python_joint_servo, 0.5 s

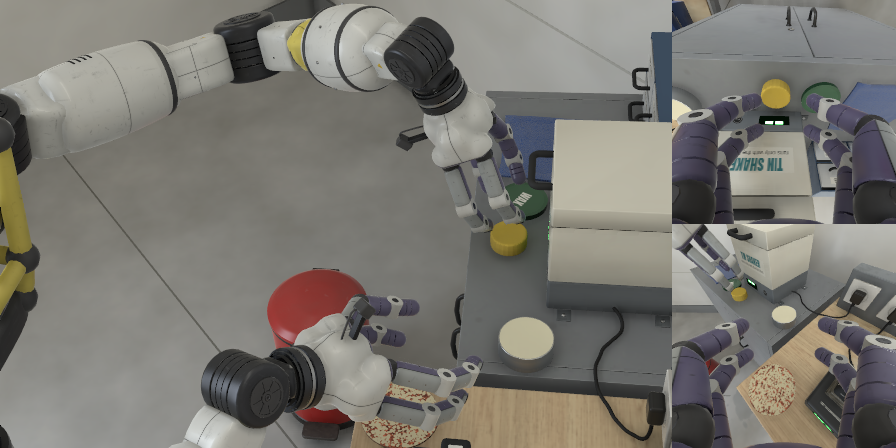R joints 65 20 -55 106 -131 64 -67, 818 103 159, 57 65 -50, 75 -66 0, 113, tips 29 -70 235, 29 69 235, -29 70 234, -29 -70 234. L joints 78 50 -59 90 -113 94 127, 876 508 98, 39 4 -92, -8 100 1, 72, tips 30 49 234, 29 -49 234, -29 -49 234, -29 49 234. Torso joints 572. Camera 1012 -825 1353, -23 68 -69, 97 22 -10
right.servo_j([1.136, 0.352, -0.953, 1.842, -2.294, 1.118, -1.165])
right.gripper.move(0.113)
right.move_thumb(0.029, -0.070, 0.235)
right.move_index(0.029, 0.069, 0.235)
right.move_middle(-0.029, 0.070, 0.234)
right.move_ring(-0.029, -0.070, 0.234)
left.servo_j([1.370, 0.869, -1.029, 1.562, -1.976, 1.644, 2.216])
left.gripper.move(0.072)
left.move_thumb(0.030, 0.049, 0.234)
left.move_index(0.029, -0.049, 0.234)
left.move_middle(-0.029, -0.049, 0.234)
left.move_ring(-0.029, 0.049, 0.234)
torso.move(0.572)

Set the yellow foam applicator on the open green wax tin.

right.gripper.move(0.114)
right.move_thumb(0.029, -0.069, 0.235)
right.move_middle(-0.029, 0.069, 0.234)
left.servo_j([1.370, 0.846, -1.028, 1.554, -1.964, 1.653, 2.224])
left.gripper.move(0.073)
left.move_thumb(0.030, 0.050, 0.235)
left.move_index(0.029, -0.049, 0.235)
left.move_middle(-0.029, -0.050, 0.235)
left.move_ring(-0.029, 0.050, 0.235)
